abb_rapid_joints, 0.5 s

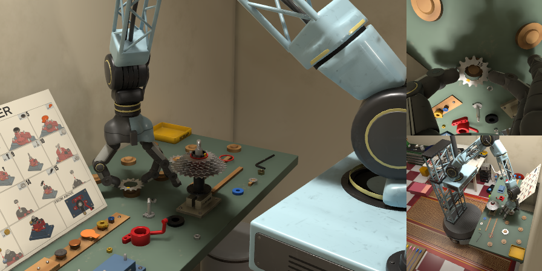R joints -17 43 -24 109 30 34 95, 693 -17 33, 0 0 -100, -53 -85 -1, 49, tips 0 -38 161, 30 102 173, 0 34 163, -30 105 171. Torso joints 510. Camera -206 791 618, 60 -72 -36, -77 -64 0
MoveAbsJ [-16.8,43.3,-24.0,108.5,30.2,34.2,95.2], vmax, fine, tool0;
g_MoveTo 49.3;
Set_thumb [0.0,-38.1,161.2];
Set_index [30.3,101.6,172.9];
Set_middle [0.0,34.5,163.4];
Set_ring [-30.3,105.1,171.5];
Set_torso [510.0];

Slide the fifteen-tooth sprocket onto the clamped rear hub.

MoveAbsJ [-17.4,42.1,-24.8,108.5,29.5,35.6,95.8], vmax, fine, tool0;
g_MoveTo 34.7;
Set_thumb [0.0,-31.1,158.2];
Set_index [30.3,95.1,175.7];
Set_middle [0.0,23.5,159.4];
Set_ring [-30.3,97.5,175.4];
